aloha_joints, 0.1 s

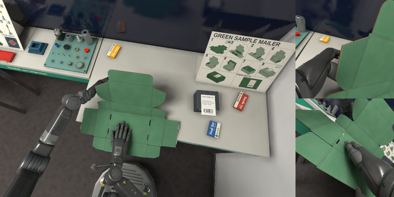R joints 6 7 -57 99 -43 -62 64, 387 36 752, 38 4 -92, 92 7 39, 34, tips 56 104 74, 26 146 93, 3 159 95, -18 149 92, -40 122 87. L joints 37 22 -27 70 69 -40 27, 632 110 891, 12 -83 -54, -99 -13 -2, 96, tips 14 9 124, 21 -106 124, 4 -106 125, -13 -107 122, -28 -104 102. Torso joints 325. Base. Camera 328 -133 1715, 33 6 -94, 18 -98 0
[0.646, 0.378, -0.464, 1.223, 1.199, -0.691, 0.472, 1.00, 0.014, 0.009, 0.124, 0.021, -0.106, 0.124, 0.004, -0.106, 0.125, -0.013, -0.107, 0.122, -0.028, -0.104, 0.102, 0.105, 0.131, -0.997, 1.736, -0.750, -1.088, 1.125, 0.36, 0.056, 0.104, 0.074, 0.026, 0.146, 0.093, 0.003, 0.159, 0.095, -0.018, 0.149, 0.092, -0.040, 0.122, 0.087, 0.325, 0.000, 0.000, 0.000]

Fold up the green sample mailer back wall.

[0.575, 0.417, -0.493, 1.357, 1.161, -0.719, 0.482, 1.00, 0.018, 0.014, 0.123, 0.021, -0.106, 0.124, 0.004, -0.106, 0.125, -0.013, -0.107, 0.122, -0.028, -0.104, 0.102, 0.115, 0.127, -0.988, 1.725, -0.680, -1.104, 1.085, 0.18, 0.056, 0.104, 0.074, 0.027, 0.139, 0.101, 0.006, 0.147, 0.109, -0.017, 0.142, 0.098, -0.040, 0.123, 0.085, 0.325, 0.000, 0.000, 0.000]
